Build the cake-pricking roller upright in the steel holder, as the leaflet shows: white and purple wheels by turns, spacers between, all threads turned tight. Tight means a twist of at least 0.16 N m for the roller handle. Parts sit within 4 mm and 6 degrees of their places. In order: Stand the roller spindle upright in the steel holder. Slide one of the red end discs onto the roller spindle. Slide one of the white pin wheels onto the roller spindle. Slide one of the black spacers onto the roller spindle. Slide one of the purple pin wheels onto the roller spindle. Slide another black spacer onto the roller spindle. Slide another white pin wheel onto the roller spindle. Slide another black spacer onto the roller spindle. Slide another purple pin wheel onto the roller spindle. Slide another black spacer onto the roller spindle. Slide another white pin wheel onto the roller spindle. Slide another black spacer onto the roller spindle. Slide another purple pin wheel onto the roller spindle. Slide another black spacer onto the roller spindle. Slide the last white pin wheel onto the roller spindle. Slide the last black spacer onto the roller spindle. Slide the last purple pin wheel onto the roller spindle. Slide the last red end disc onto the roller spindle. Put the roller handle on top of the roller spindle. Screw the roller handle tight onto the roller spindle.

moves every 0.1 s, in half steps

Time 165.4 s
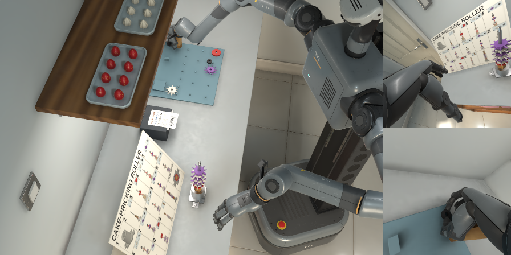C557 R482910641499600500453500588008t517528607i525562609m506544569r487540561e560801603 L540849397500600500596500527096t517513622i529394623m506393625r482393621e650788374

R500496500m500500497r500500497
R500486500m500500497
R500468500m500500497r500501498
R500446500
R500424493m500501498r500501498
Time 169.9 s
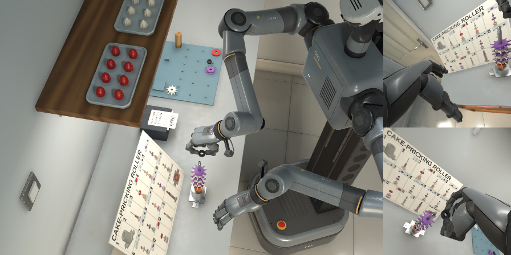C557 R514843449500600500404500528009t517528607i525562609m506545563r486543556e541775532 L540849397500600500596500527096t517513622i529394623m506393625r482393621e649788374

R500500500
R499502494
R493504482498500499500i499495497
R490508477498500496500
R492514481
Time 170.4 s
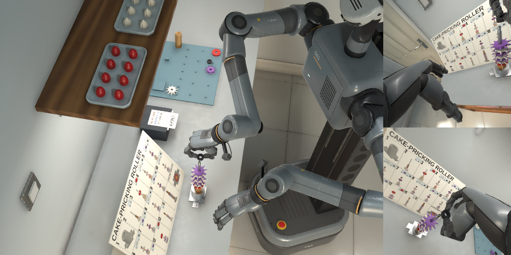C557 R513844445502600499404502528009t517528607i525562609m506545563r486543556e541776530 L540849397500600500596500527096t517513622i529394623m506393625r482393621e649788374

R496518489498500499500
R498522496
R500524500
R499526502
R500526500
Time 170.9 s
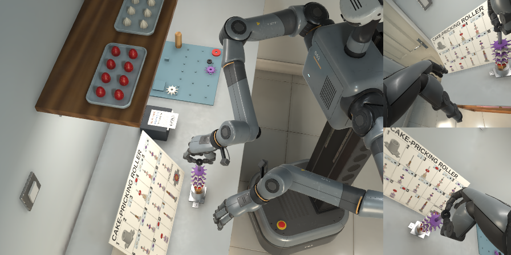C557 R512850445502600499404502528009t517528607i525562609m506545563r486543556e541780528 L540849397500600500596500527096t517513622i529394623m506393625r482393621e649788374

R500526500
R501530498
R502538501e501514496
R502542501e503516490
R500536500
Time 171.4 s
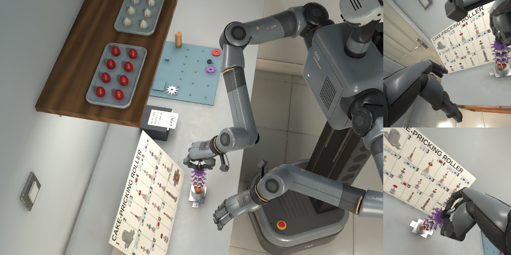C557 R513860444502600499404502528009t517528607i525562609m506545563r486543556e542784526 L540850397500600500596500527096t517513622i529394623m506393625r482393621e650788374

R500524500t501502499i500497498
R500510500t500501500i500499500
Rt500499500i500501500
R500500500t500498500i500501500
Rt500497500i500502499
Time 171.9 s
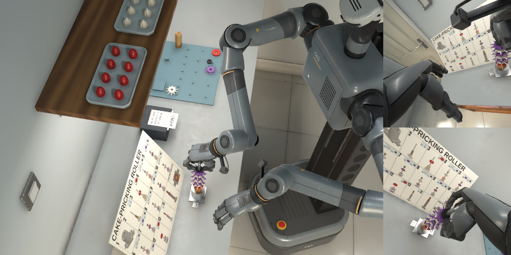C557 R512862444502600498404502527011t517527608i525563609m506545563r486543556e542786526 L540849397500600500596500527096t517513622i529394623m506393625r482393621e650789374

Rt500497501i500502500
Rt500495500i500506500m500499503r500499503
Rt500498499m500500506r500499505
Rm500500506r500499505
Rm500500506r500499505
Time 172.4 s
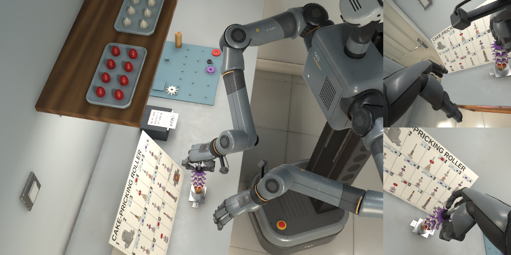C557 R512862444502600498404502527018t517523607i526569609m506544569r487542561e542786526 L540849397500600500596500527096t517513622i529394623m506393625r482393621e650789374

R502490507m500500505r500499505
R505476516m500499504r500499504
R510474540m500500503r500499503
R517482568t500499500i500501500
R513496587500498500500t500495500i500505500e483478582
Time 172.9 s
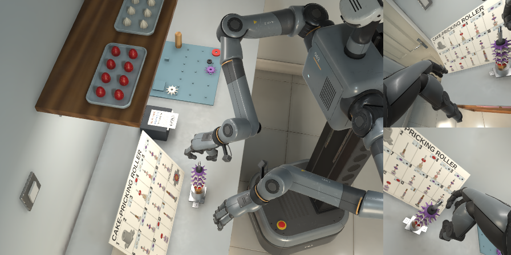C557 R515858455502600498404502527018t517522607i526570609m506544575r487540567e539782535 L540849397500600500596500527096t517513622i529394623m506393625r482393621e650789374

R498508596e488480586
R487520600500496500500e493492590
R477528600503494500500e499498589
R473530600503494500500e505500591
R472532601500494500500e512500591
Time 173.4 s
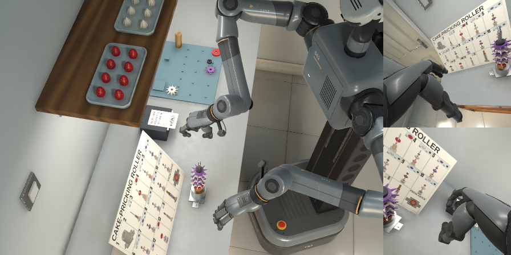C557 R510864482502600499403502523025t517518607i526574609m506544575r487540567e538780559 L540850397500600500596500527096t517513622i529394623m506393625r482393621e649788374

R473532602500492500500e518500593
R473532602502492501500e523500587
R473532602502494501500e527502580
R473532600500494500500e533500580
R471530598500494500500e535498571
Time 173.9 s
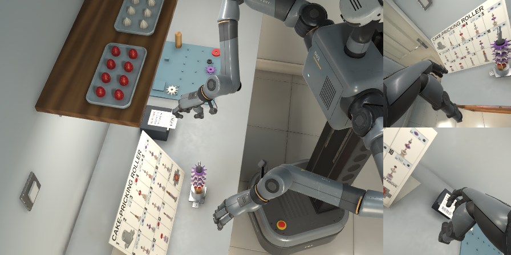C557 R503872509501600499401502516025t517518607i526574609m506544575r487540567e545780582 L540849397500600500596500527096t517513622i529394623m506393625r482393621e650788374

R473530600502494501500e537498568
R473532602500494503500e541500565
R473534602499494502500e541500558
R472530601500494500500
R472530601502494501500
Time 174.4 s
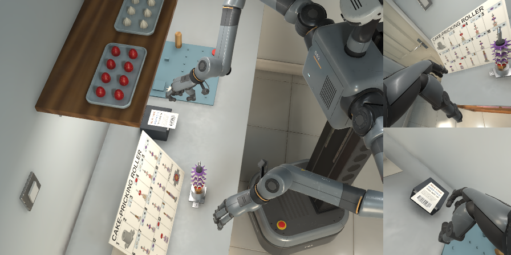C557 R496881537501600499400501510025t517518607i526574609m506544575r487540567e555780599 L540849397500600500596500527096t517513622i529394623m506393625r482393621e649788374

R472532601502494501500
R472532601500494500500
R473530600499494502500
R473530600499492502500e523504520
R477540588
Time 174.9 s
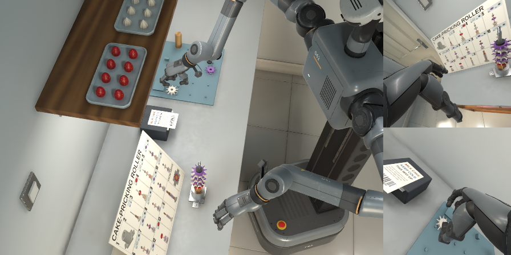C557 R488890564500600499400500503025t517518607i526574609m506544575r487540567e564781607 L540849397500600500596500527096t517513622i529394623m506393625r482393621e650788374

R481554566502496501500
R490558537
R496548512
R499530502
R500512500
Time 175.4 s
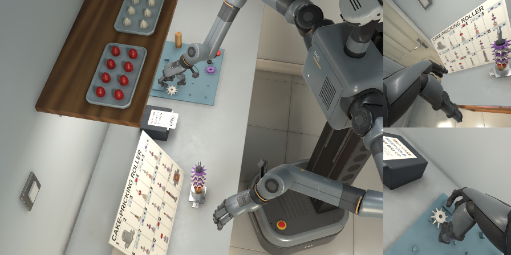C557 R487902571500600500400500502025t517518607i526574609m506544575r487540567e563789607 L540849397500600500596500527096t517513622i529394623m506393625r482393621e650788374

hold
hold
hold
hold
R496514499
R493528500500498500500
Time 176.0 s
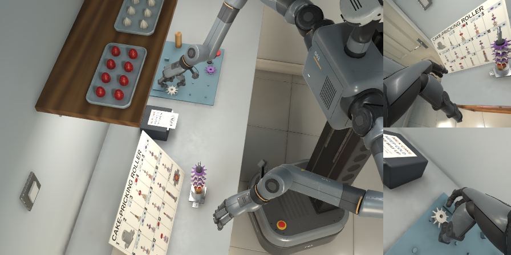C557 R486904571500600500400500502025t517518607i526574609m506544575r487540567e562790606 L540849397500600500596500527096t517513622i529394623m506393625r482393621e649788374

R494532501
R497528500t501502501i500497500
R500518500t500505501i499495500
R498506499
R500502500i500495500
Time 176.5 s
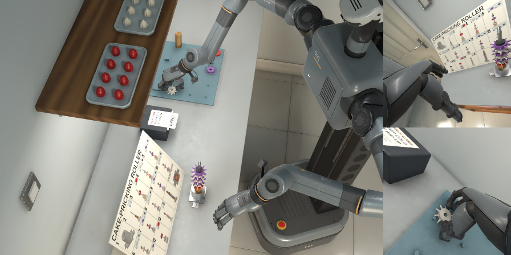C557 R485909571500600500400500501019t517522608i526570609m506544575r487540567e561795605 L540849397500600500596500527096t517513622i529394623m506393625r482393621e650788374

Rt500502500i499495500
Rt500502500i499495500
Rt501503500i500498500
Rt500501500
Rt501501499i500497499m500500499r500500499
Rt501503499i500496498m500500497r500500497
hold
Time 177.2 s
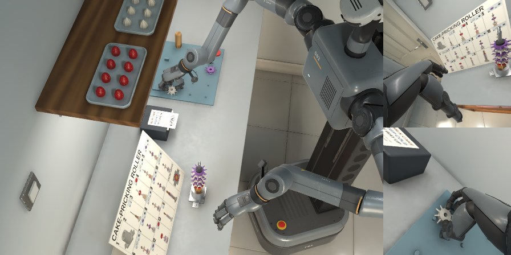C557 R485909571500600500400500501015t517524608i526566609m506544574r487540565e561795605 L540849397500600500596500527096t517513622i529394623m506393625r482393621e650788374

R500500500i499495498m500500497r500500497
R500490500t500503499m500500497r500500497
R500476500m500500497r500500497
R501454498e504462508
R503436490m500500497r500501497e508450506
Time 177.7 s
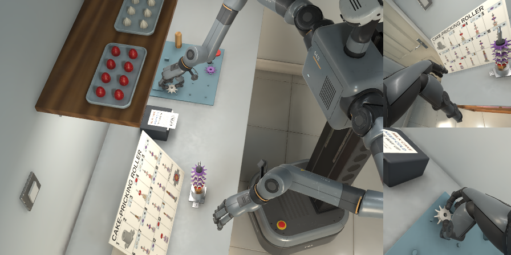C557 R485904571500600500400500501014t517524608i526566609m506544569r487540561e562791606 L540849397500600500596500527096t517513622i529394623m506393625r482393621e649788374

R511430461e506448505
R520434430e501460498
R523442410m500500498r500501499e490468487
R526450402
R524450401
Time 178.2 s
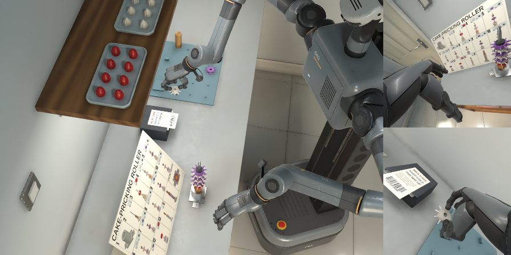C557 R490887552499600500400499501014t517525608i526566609m506544566r487542558e561781605 L540849397500600500596500527096t517513622i529394623m506393625r482393621e649788374

R525450404
R526450405498502499500e474482471
R526450402e471482466
R526450402e468484459
R526450402e466486452
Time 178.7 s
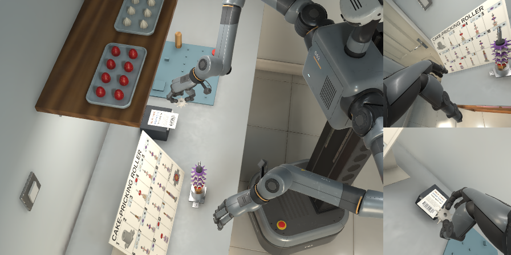C557 R497873526500600499400500502014t517525608i526566609m506544565r487542558e554777596 L540849397500600500596500527096t517513622i529394623m506393625r482393621e649788374

R525450404e467486450
R525450404e466486442
R526450405e468484439
R526450402e469482434
R525450404e473484430
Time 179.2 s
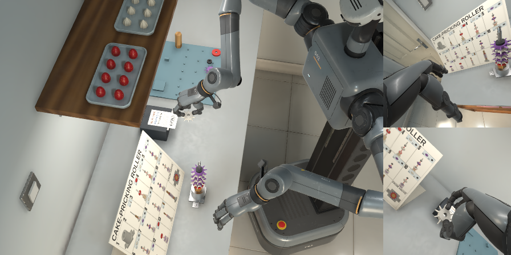C557 R504860500500600500400500502014t517525608i526566609m506544565r487542558e545772581 L540849397500600500596500527096t517513622i529394623m506393625r482393621e649788374

R525448404500502500500e476480425
R526450405
R526448402
R526450405
R524454408e494484421
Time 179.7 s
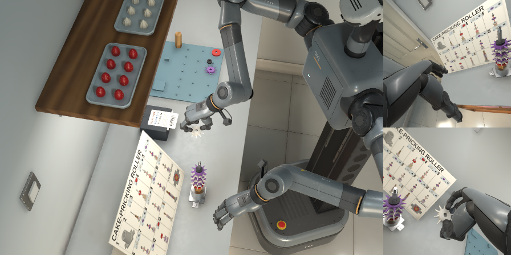C557 R510846474500600500400500503014t517525608i526566609m506544565r487542558e540768560 L540849397500600500596500527096t517513622i529394623m506393625r482393621e649788374

R518464416e499486422
R511478426e500496433
R504492441e502502444
R501498456498500499500
R498500476
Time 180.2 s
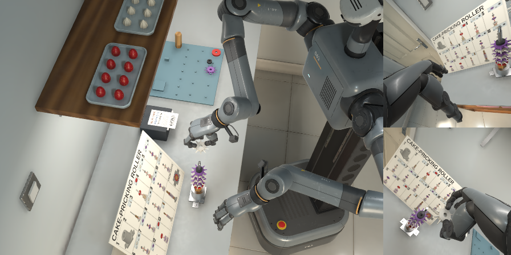C557 R513841455500600500400500503014t517525608i526566609m506544565r487542558e540767543 L540850397500600500596500527096t517513622i529394623m506393625r482393621e649788374

hold
hold
R500500503
hold
hold
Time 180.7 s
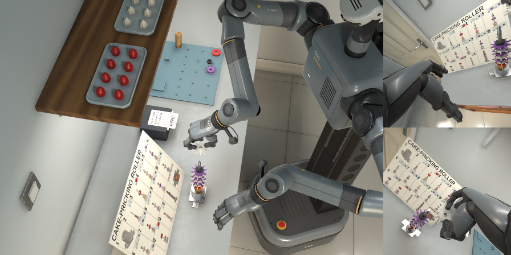C557 R513841454500600499400500503014t517525608i526566609m506544565r487542558e540767542 L540849397500600500596500527096t517513622i529394623m506393625r482393621e649788374

R500502490499506502500
R500502477497514500500
R500504467497518500500
R499504464497520500500
R498508469497518500500
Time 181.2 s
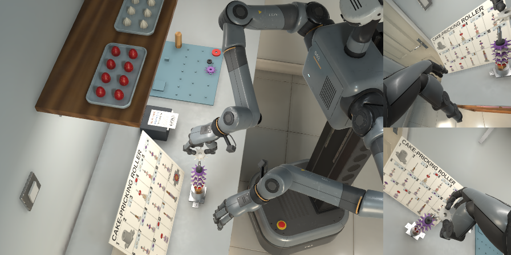C557 R512842448499600498401500516014t517525608i526566609m506544565r487542558e541770534 L540849397500600500596500527096t517513622i529394623m506393625r482393621e649788374

R500512477497512500500
R500516490
R498520499499502502500
R499524502
R502526501
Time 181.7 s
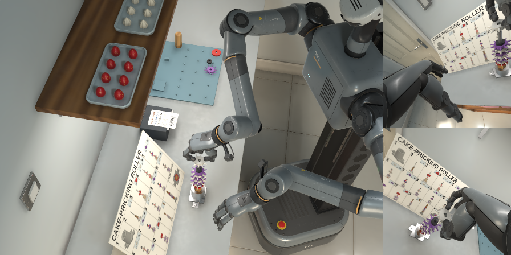C557 R512847445499600496402499522014t517525608i526566609m506544565r487542558e542773529 L540849397500600500596500527096t517513622i529394623m506393625r482393621e649788374

R500526500
R500526500t502503498i500495499
R500530500e500510493
R502536501e500514493
R500532500e500516493
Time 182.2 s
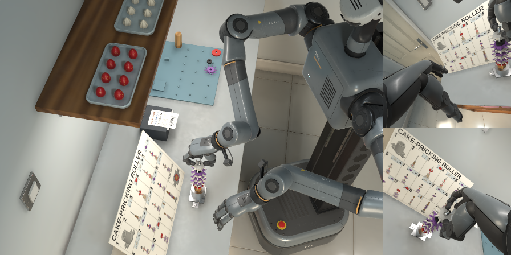C557 R512855445499600496402499521014t517525608i526566610m506544565r487542558e542777528 L540849397500600500596500527096t517513622i529394623m506393625r482393621e649788374

R500524500t501502499i500496498e500514497
R500512500t500501500i500499500e500508497
R502506501t500499500i500501500e500502500
Rt500498500i500502500e500500500
Rt500497500i500503500
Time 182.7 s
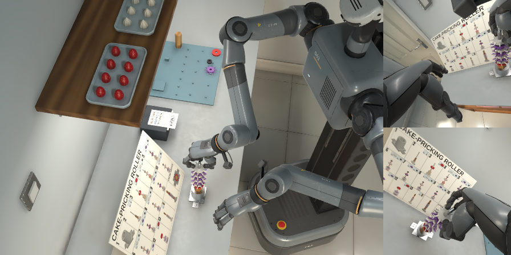C557 R512858445498600496402499521015t517524608i526567610m506544565r487542558e542779528 L540849397500600500596500527096t517513622i529394623m506393625r482393621e649788374

R500500500t500496500i500505500m500500502r500499502
Rt500494500i501507499m500499505r500499505
Rt500496500m500500506r500499505
R500500500m500500506r500499505
R502498501m500500504r500499504
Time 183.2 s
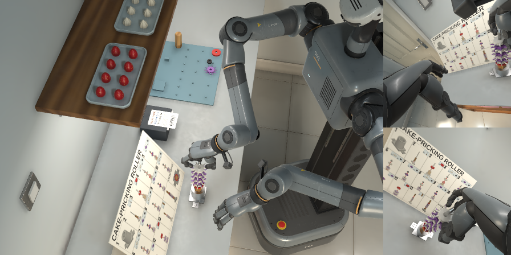C557 R512858444498600496402499521025t517518608i527575609m506544572r487541564e542779527 L540849397500600500596500527096t517513622i529394623m506393625r482393621e649788374

R503486510m500500503
R505474524
R509474552
R514484578500502500500t500503500i500497500e487474570
R509500594500506500500t500505500i499495500e490478577
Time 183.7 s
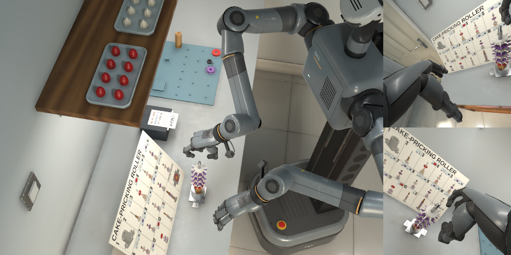C557 R514854455498600496402499522024t517518608i526574609m506544575r487540566e540775538 L540849396500600500596500527096t517513622i529394623m506393625r482393621e650788374

R502510601501510498500t500501500i500499500e494486575
R495520606501516498500t501505499i500495498m500500499r500500499e497494578
R493526607501518498500t500499500i500498500m500500501r500500501e501500576
R491530608501518498500t500501499i500497499m500500501r500500501e505502576
R491528606501518498500t500507498i499492497m500500498r500501498e509504572
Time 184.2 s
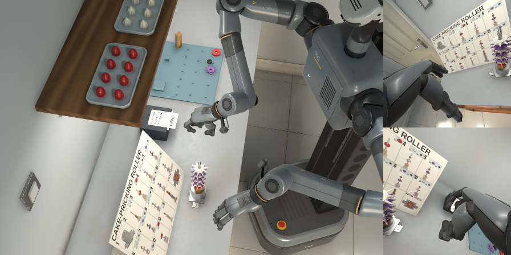C557 R514859483499600496406500535018t517522607i526569608m506544575r487540567e539773559 L540850397500600500596500527096t517513622i529394623m506393625r482393621e650788374

R491530608503520500500t500501500i500499500m500500499r500501500e512504574
R490530610503520500500i500503502m500500501r500500501e517508575
R490528607501518498500e522504574
R490528607501518498500m500500501e526502572
R490530610502520501500e530504567
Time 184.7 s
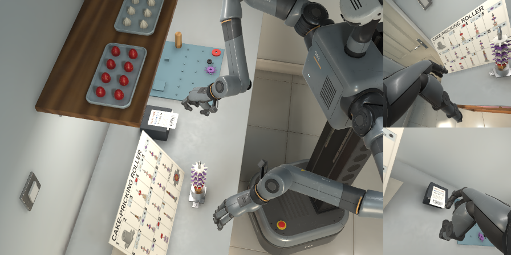C557 R511867513499600497414501551017t517523607i526569609m506544575r487540567e544774580 L540849397500600500596500527096t517513622i529394623m506393625r482393621e649788374

R491530608502520501500e532504564
R493528610501520498500e538504566
R497528608501518498500e540502560
R503528607501518498500e543504557
R507526608502518501500e545502553
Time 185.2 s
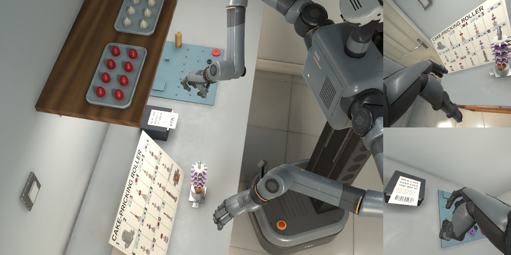C557 R510875542499600498424501566017t517523607i526569609m506544575r487540567e555775597 L540849397500600500596500527096t517513622i529394623m506393625r482393621e650788374

R511528608502518501500e551508555
R517528605500518500500e555514553
R521526606501518498500
R525524606500518500500
R532526604502516501500
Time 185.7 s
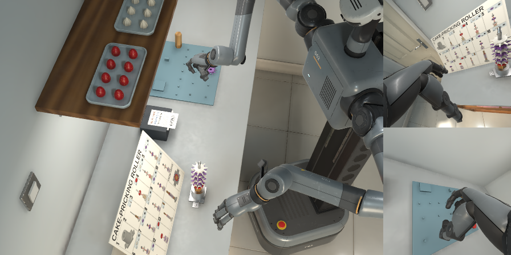C557 R515882571499600499437501577017t517523607i526569609m506544575r487540567e570776611 L540849397500600500596500527096t517513622i529394623m506393625r482393621e650788374

R535526604503516500500
R536524602501516498500
R537524605500518500500
R538526603500518500500
R537528598500516500500
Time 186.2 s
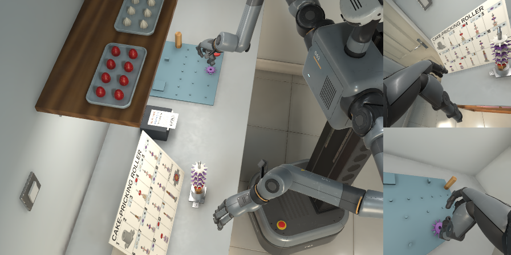C557 R525889599500600499450500586017t517523607i526569609m506544575r487540567e584774618 L540849397500600500596500527096t517513622i529394623m506393625r482393621e649788374

R531540583500512500500
R522550561503510500500
R512554534e483526500
R503546512500502500500
R500528500
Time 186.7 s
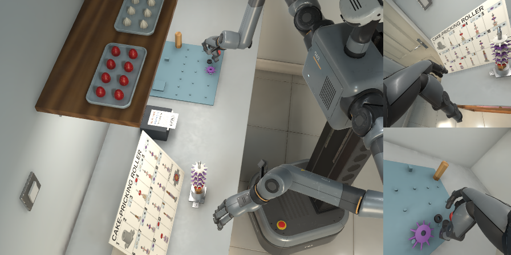C557 R530901613500600500456500590017t517523607i526569609m506544575r487540567e583778619 L540850397500600500596500527096t517513622i529394623m506393625r482393621e650788374

hold
hold
hold
R502512501
R502526501
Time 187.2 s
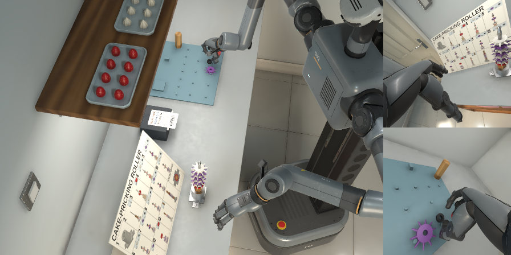C557 R530903613500600500456500590017t517523607i526569609m506544575r487540567e582780618 L540849397499600500596500527096t517513622i529394623m506393625r482393621e650788374

R502532501
R500526500t500502500i500497499
R500516500t500505500i500495499
Ri500495500
Ri500496500
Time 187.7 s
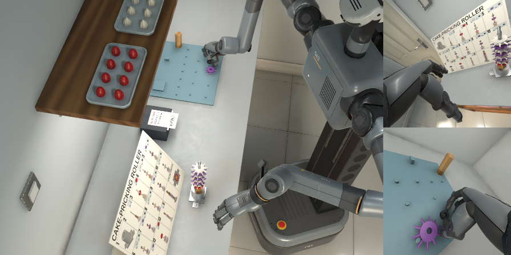C557 R530909613500600500456500590011t517527607i526565609m506544575r487540567e579783617 L540849397500600500596500527096t517513622i529394623m506393625r482393621e650788374

Ri500496500
R500502500t500502500i500495500
Rt500502500i500495500
Rt500499500i500499500
Rt501502499i500498498m500500498r500500498
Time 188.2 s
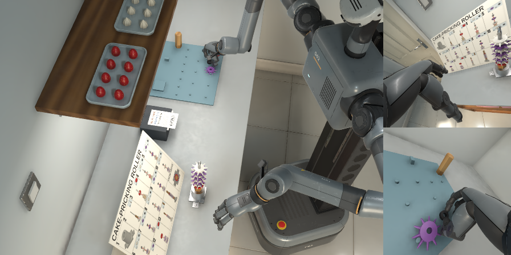C557 R530909613500600500456500590008t517528607i525561609m506544575r487540567e579783617 L540849397500600500596500527096t517513622i529394623m506393625r482393621e650788374

Rt501503499i500497498m500500497r500500497
Ri500497498m500500497r500500497
R502498501t501504499i500495498m500500497r500500497
R502490501m500500497r500500497
R500476500m500500497r500500497
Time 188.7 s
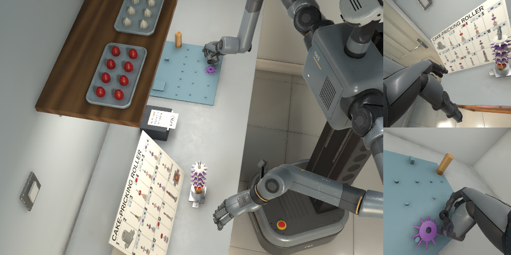C557 R531908613500600500456500590007t517529608i525561609m506544571r487540562e579783617 L540849397500600500596500527096t517513622i529394623m506393625r482393621e650788374

R498456499t501505498m500500497r500500497
R497440490500498500500t501504498m500500497r500500497
R485438459500494500500t501502499i500497499m500500497r500501498
R473446430500490500500m500500499r500501500
R464456411500488500500m500500501
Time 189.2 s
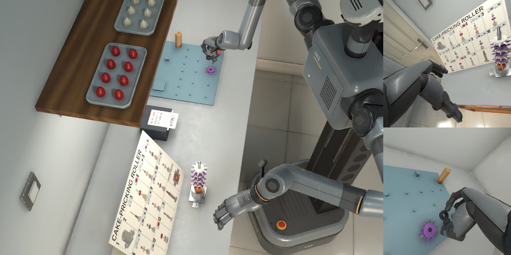C557 R528894605499600500453500588007t517529608i525561609m506544566r487541559e585776619 L540849397499600500596500527096t517513622i529394623m506393625r482393621e649788374

R463464402500486500500t500502499r500500501
R463468402500486500500
R465468404500486500500
R466468402500486500500
R467468400500484500500e449508472
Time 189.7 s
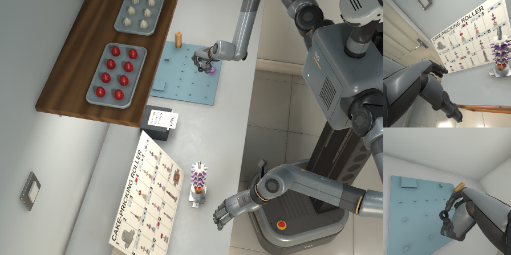C557 R518885579499600500441500581007t517529608i525561609m506544568r487541560e575779615 L540849397500600500596500527096t517513622i529394623m506393625r482393621e650788374

R469466402500484500500m500500501r500500501
R471464401500486500500
R477466400500486500500
R483464400500484500500
R488462396500484500500
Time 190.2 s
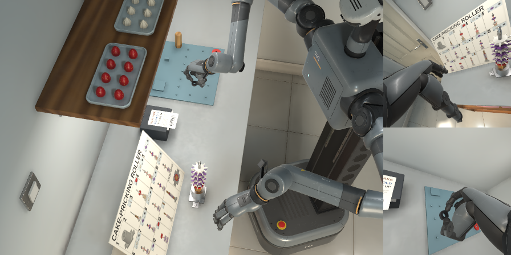C557 R510875552499600500430499572007t517529608i525561609m506544568r487541561e561782605 L540849397500600500596500527096t517513622i529394623m506393625r482393621e650788374

R492464397498484499500e451500449
R498464396498484499500e454498448
R502462397500484500500e456500445
R505462399500484500500e459498442
R508460399500484500500e461498439
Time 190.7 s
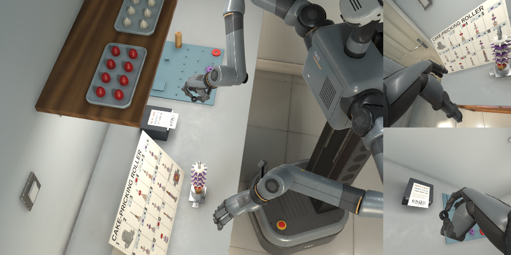C557 R510865524500600500420500561007t517529608i525561609m506544568r487541561e549782591 L540849397500600500596500527096t517513622i529394623m506393625r482393621e649788374

R511462398500482500500e463496435
R511464398500482500500e467494430
R509462397498484499500e471494428
R511462398498484499500e476492425
R511460398499484502500
